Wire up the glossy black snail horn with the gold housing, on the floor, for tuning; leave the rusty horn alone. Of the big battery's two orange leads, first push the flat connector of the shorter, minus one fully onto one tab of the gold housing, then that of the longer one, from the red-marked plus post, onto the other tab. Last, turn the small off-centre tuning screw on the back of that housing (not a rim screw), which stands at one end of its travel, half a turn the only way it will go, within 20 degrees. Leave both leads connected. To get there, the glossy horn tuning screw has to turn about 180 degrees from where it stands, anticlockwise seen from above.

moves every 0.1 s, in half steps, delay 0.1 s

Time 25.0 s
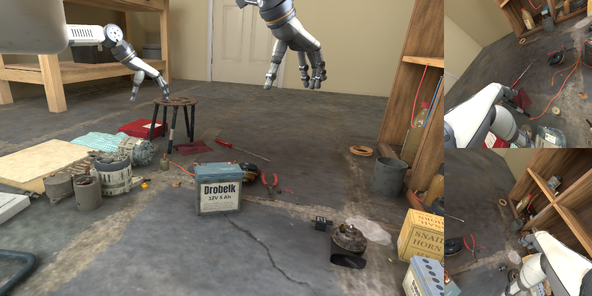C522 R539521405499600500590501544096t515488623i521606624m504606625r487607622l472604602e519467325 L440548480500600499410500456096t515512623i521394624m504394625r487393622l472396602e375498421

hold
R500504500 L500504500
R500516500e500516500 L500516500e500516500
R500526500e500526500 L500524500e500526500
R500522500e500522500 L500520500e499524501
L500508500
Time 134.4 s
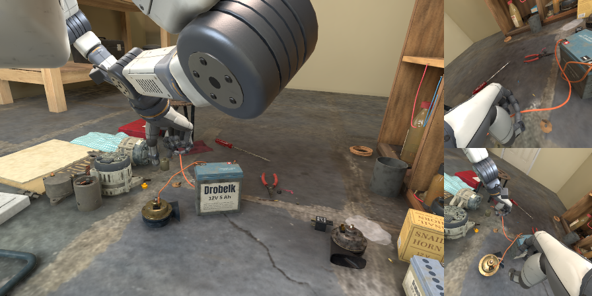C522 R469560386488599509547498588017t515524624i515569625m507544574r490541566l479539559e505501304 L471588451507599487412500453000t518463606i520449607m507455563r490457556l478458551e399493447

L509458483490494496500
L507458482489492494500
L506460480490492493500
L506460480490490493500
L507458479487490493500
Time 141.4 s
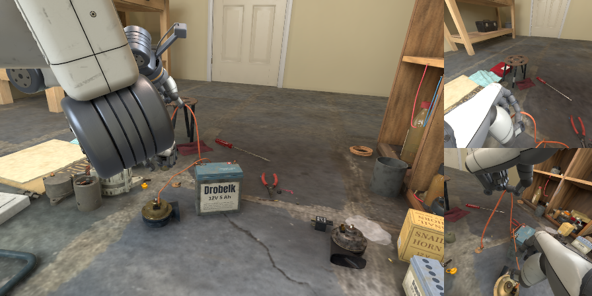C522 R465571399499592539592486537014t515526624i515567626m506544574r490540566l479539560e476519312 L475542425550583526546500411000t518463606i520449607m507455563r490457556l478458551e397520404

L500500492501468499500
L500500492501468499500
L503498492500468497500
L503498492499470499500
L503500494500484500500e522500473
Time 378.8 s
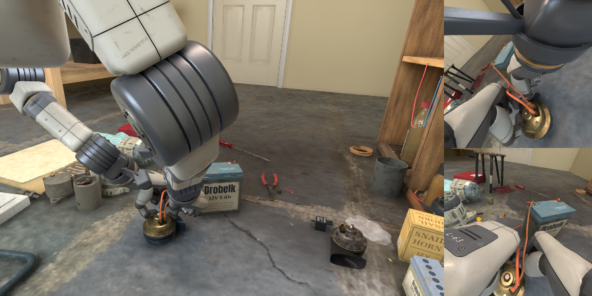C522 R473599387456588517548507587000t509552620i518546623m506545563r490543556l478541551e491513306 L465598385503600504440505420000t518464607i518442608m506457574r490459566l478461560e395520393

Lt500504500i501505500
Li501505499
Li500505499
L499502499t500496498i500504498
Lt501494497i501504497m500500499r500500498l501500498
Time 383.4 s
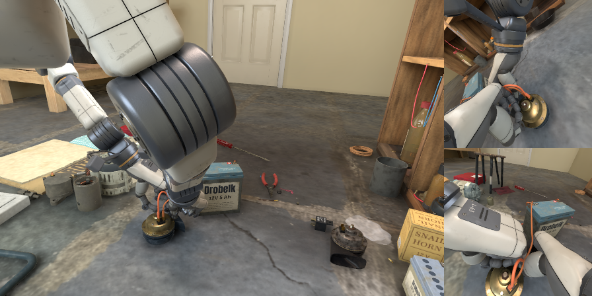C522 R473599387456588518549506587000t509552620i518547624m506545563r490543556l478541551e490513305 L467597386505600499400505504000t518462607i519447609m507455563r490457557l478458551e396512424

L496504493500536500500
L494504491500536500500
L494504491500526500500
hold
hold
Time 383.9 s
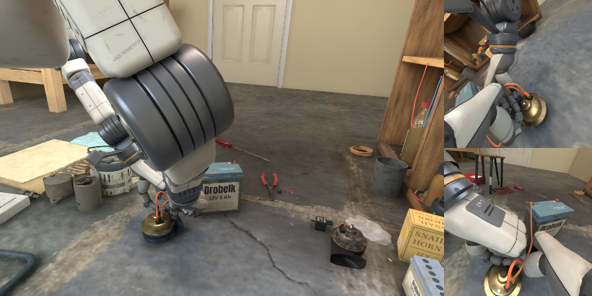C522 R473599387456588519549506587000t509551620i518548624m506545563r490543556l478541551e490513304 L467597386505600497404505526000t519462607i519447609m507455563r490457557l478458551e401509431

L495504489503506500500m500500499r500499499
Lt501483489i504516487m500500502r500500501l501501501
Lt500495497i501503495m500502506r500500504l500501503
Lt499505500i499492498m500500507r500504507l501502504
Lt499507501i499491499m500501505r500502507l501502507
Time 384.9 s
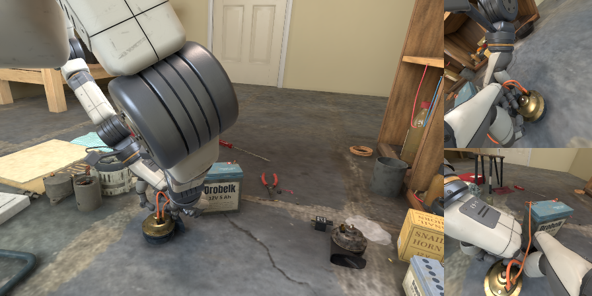C522 R473599387455588518549506587000t509551620i518547624m506545563r490543556l478541551e491513305 L466598387504600498404505527005t517468606i518439606m507456571r490460565l479461559e400509431

Li499495502m500500502
hold
hold
L504494485500490500500e499506490
L503490486500476500500e485510479
L504488487500470497500i499496502e481512471
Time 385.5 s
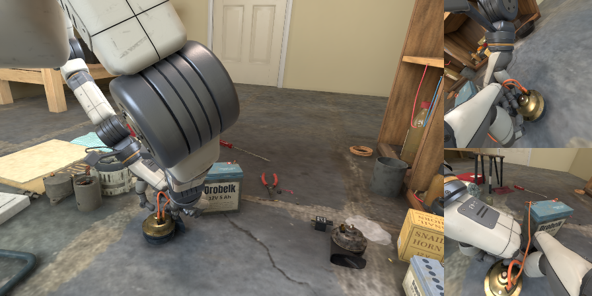C522 R473599387455588518549507587000t509551620i518547624m506545563r490543556l478541551e491512305 L466598386504600499403504524005t517468607i518438607m507457574r490460566l479461559e400510430

L507486490500470497500e481512469
L506488494501468499500e481512469
L503492497501468499500e484514466
L501494499501468499500i500499500
L497494500500466500500i500501500
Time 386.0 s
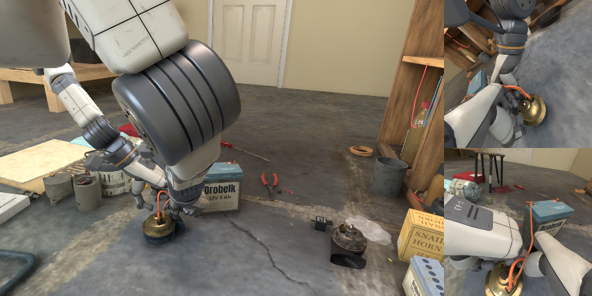C522 R473599387456588517549508587000t509551620i518547624m506545563r490543556l478541551e491512305 L466596385505600500400505494007t517468607i517435609m507456574r490460566l479461559e394513422

L487494501501468501500i500502499
L479492498501470501500i501503499
L476490498500478500500
L475490502500488500500i500502499
L472488505
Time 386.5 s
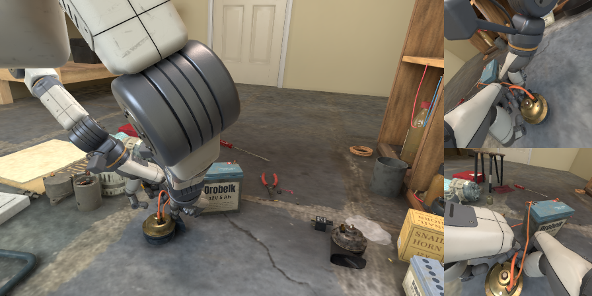C522 R473599387456588517549508587000t509551620i518547624m506545563r490543556l478541551e491512305 L462593385505600501406505467006t518468607i518437608m507456574r490460566l479461559e388514414

Rt507504499i501493497m500501497r500501498l500501498 L472486505500504500500
Rt506496502i500502501l500501499 L470488507500508500500
Rm500499501r500500501l501500501 L472490505500508500500
Rt505498500i501499500m500498504r500498504l501499503 L483492503
Rt505505497i503492497m500498505
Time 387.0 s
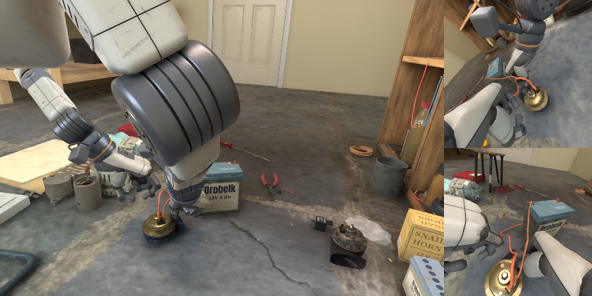C522 R473599387456588517549508587000t509551620i518547624m506546561r490544555l478542550e491512306 L454590386505600502405505469005t518467607i518438608m507456574r490460566l479461559e382509417

Rt505510495i503486494m500500502r500500501
Rt504510495m500500499l500500499
Rm500501498r500501498
Rt506510496
Rt506511496m500500499
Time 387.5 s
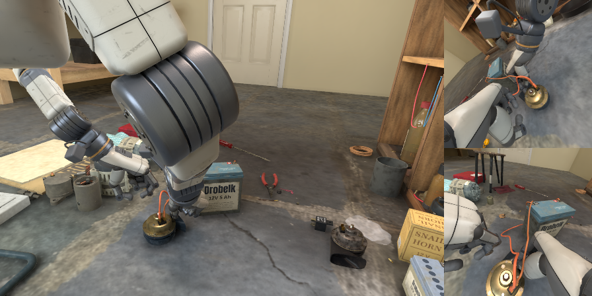C522 R473599388456588517548507587000t508551619i518545624m506545564r490543556l478541551e491513306 L453589386505600501405505469005t518467607i518438608m507456574r490460566l479461559e382509418

Rt507511497
Ri504487494
Rt508512497m500500499l500501500
Ri504486493
Rt508513496
Rt508513497i503485493
L501502501500498500500
Rt509513496 L514506497500486500500
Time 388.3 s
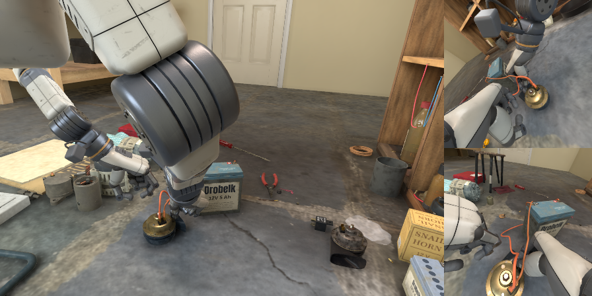C522 R473599387456588517548507587000t508552621i517546624m506546563r490543556l478542551e491512306 L453589386505600502405505469005t518467607i518438608m507456574r490460566l479461559e382509418

Rt509515495i503484492 L520510495500480500500
L510506496500488500500
hold
Rt506492502i499506502m500498501r500500501l501499501
R500500500500500500500t506491502i500506502m500497505r500498504l501498504
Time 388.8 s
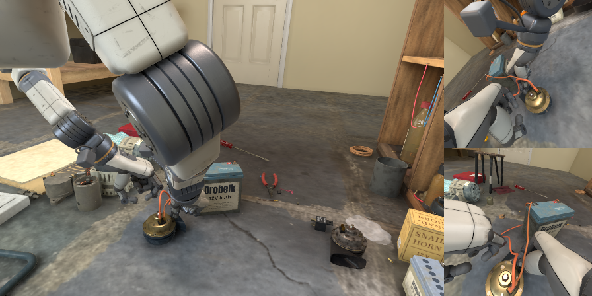C522 R473599388456588517548507587000t508552622i518545624m506547564r490543556l478542551e491512306 L456591386504600502408505460005t518467607i518438608m507456574r490460566l479461559e383512413

Rt505491502m500497507r500498506l501498506
Rt505497501i501500500r500498506
Rt505499500i501500500m500500502r500500502l500500502
Rl500500499
Rt504498501i501501501m500500499r500501498
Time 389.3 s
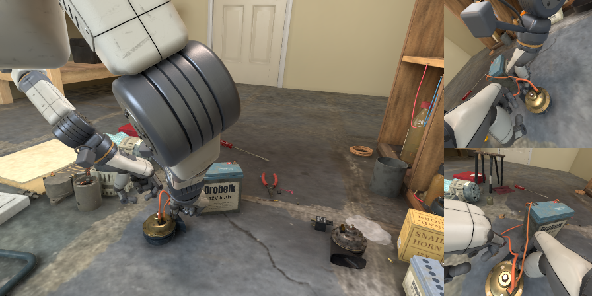C522 R473599388456588517548507587000t509549621i519546624m506544570r490541562l478540557e491512305 L456591386504600502408505460005t518467607i518438608m507456574r490460566l479461559e383512413

R500502500m500500499 L511506497500490500500
R500504500t504498501 L526512495500474500500
R499504499t503494502i500505502m500500501r500500501l501500501 L531514495500466500500
R499504499m500500502r500499503l501500502 L528512495500466500500
R500506497t503495501m500500503 L524510496501466499500
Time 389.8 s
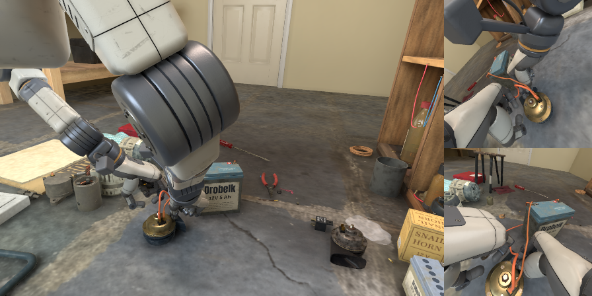C522 R473599388456588517548507587000t509549621i520547624m506544570r490541561l479540556e491513306 L461593385504600503418505443005t518467607i518438608m507456574r490460566l479461559e386515406

R500508497t503498500i501501500 L518508499501466499500
R500508497m500500499r499500499l500500499 L514508503500466500500
R500508497t502498501r499501498 L514508503500466500500
R500508497t502505498i502495498m500500497l500500498 L510506502500476500500
Rt503512495i502487494m500500497r500500497l500500498 L504502501500490500500
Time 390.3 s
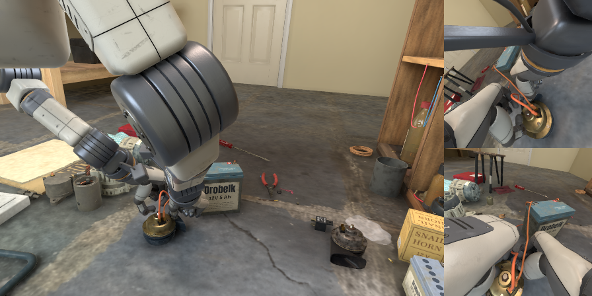C522 R473599388456588518548507587000t510548620i521545624m506544570r490541562l479540556e491513306 L466595385503600504440505421005t518467607i518438608m507456574r490460566l479461559e393519393

Rm500500497r500500497l500500498
R500508497t503513497m500500497l500501498 L500500500
Rt506514497i506486494m500500497r500501497l501501498
Rt506515496i505485493m500500497l501501498
Rt507515495m500500497r500501498l500501498
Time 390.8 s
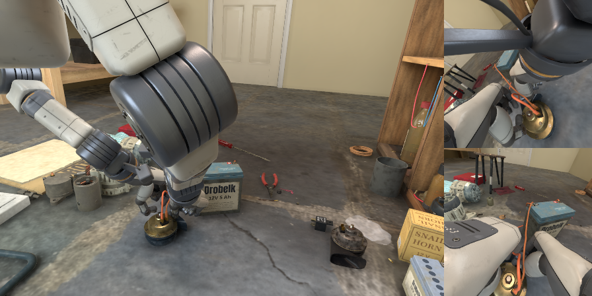C522 R473599388456588518548506587000t508552620i518544623m506545566r490541558l479541553e491513306 L466595385503600504441505419005t518467607i518438608m507456574r490460566l479461559e394520391

Rt508515495m500500497r500501498 L499504499
Ri504487493 L500508497
Rr500501499l500500499 L501510499
L501512499
Ri503488493 L500508497
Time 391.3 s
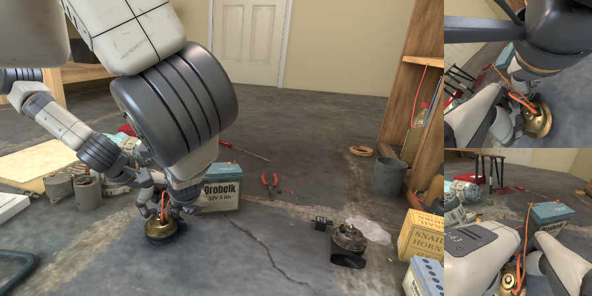C522 R473599388456588518548506587000t508552621i518541622m506546565r490543556l478542551e491513306 L466597385503600504441505419005t518467607i518438608m507456574r490460566l479461559e394520391

Rt509516494
Rt509516495
Rm500499498
Rt509516494
Rm500499499 Lt500496499i501505500
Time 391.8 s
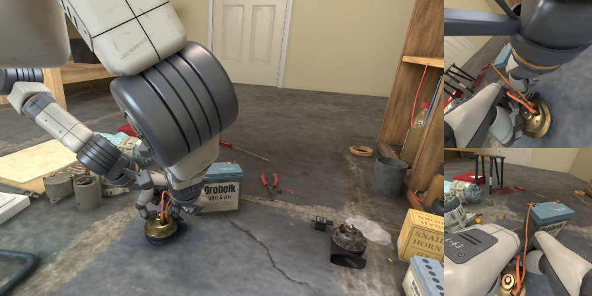C522 R473599388456588518548506587000t508552622i518541621m506548565r490543556l478542551e491513306 L466598384503600504441505419005t518467607i518438608m507456574r490460566l479461559e395520391

hold
Lt500497500i501505500
Lt500498500i500505500
Li500505500
Lt500503500i500505500
